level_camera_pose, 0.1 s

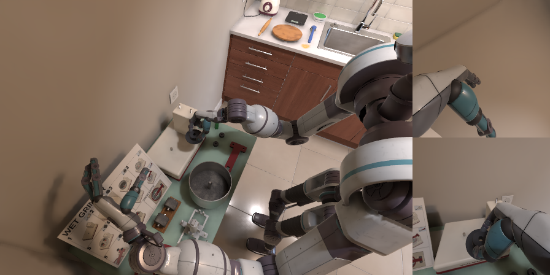R -18 818 616, -40 87 -30, -60 0 80, 25, tips 22 26 153, 22 89 154, 9 55 79. L -227 563 286, 1 -12 99, 91 41 5, 119, tips 21 14 152, 30 -130 154, 6 -130 154. Base. Camera 1030, 4 81 59, 100 -4 0
R496705404460587470440500580025t500500500i500500500m500500500 L443641322501488599591541505119t500500500i500500500m500500500 B500500500

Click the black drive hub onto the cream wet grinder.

R483701406458587474446500584010t502528493i504474493
